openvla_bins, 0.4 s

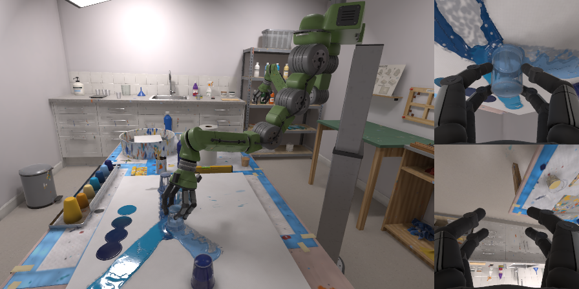R 325 -328 1789, -21 74 64, -91 10 -41, 61, tips 18 -39 146, 18 39 147, -18 39 147, -18 -39 147. L -140 229 788, -25 97 -4, 80 19 -56, 41, tips 19 29 147, 18 -28 146, -18 -21 146, -18 22 146. Base. Camera 559, 3 -95 -31

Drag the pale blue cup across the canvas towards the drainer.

128 128 128 128 128 128 124 128 128 128 128 128 128 128 128 128 128 128 128 86 115 164 127 150 135 52 128 128 128 128 128 128 128 128 128 128 128 128 128 128 128
